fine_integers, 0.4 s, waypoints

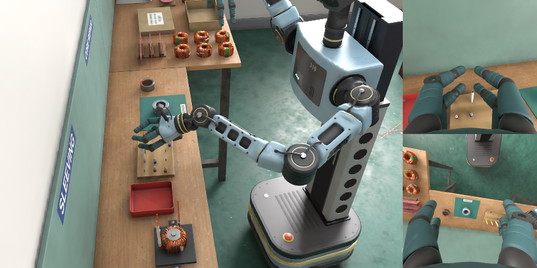R 372 -177 1192, 0 0 -100, 0 100 0, 112, tips 19 -66 131, 19 66 131, -19 66 131, -19 -66 131. L 704 54 931, 85 -31 -42, -34 -94 0, 14, tips 19 15 131, 19 -15 131, -19 -15 131, -19 15 131. Base. Camera 792 1030 1817, -21 -71 -67, -96 29 -1
37187,-17714,119233,0,-31399,-31,11170,1858,-6587,13115,1857,6571,13121,-1857,6571,13121,-1857,-6572,13121,70436,5384,93113,24669,-4272,15678,1397,1857,1484,13081,1857,-1533,13140,-1857,-1544,13095,-1857,1504,13128,0,0,0

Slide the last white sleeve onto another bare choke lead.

37171,-17652,119244,0,-31408,-28,11170,1858,-6583,13116,1857,6567,13123,-1857,6567,13123,-1857,-6567,13123,70356,4747,90324,24615,-4355,15662,1383,1857,1505,13158,1857,-1555,13149,-1857,-1502,13126,-1857,1516,13147,-3,-3,-3
